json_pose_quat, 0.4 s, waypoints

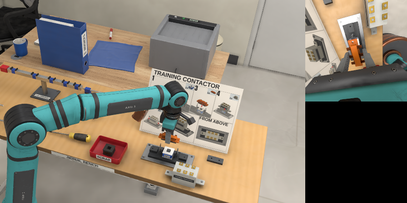R 547 -428 134, -1 0 -100, -99 -11 1, 39. Camera -531 -771 1230, 72 29 -63, 41 -91 6
{"arm": {"position": [0.547, -0.428, 0.134], "rotation": [0.001, 0.743, -0.669, -0.003], "gripper": 0.039}}

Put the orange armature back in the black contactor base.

{"arm": {"position": [0.553, -0.430, 0.108], "rotation": [0.000, 0.744, -0.669, 0.000], "gripper": 0.029}}
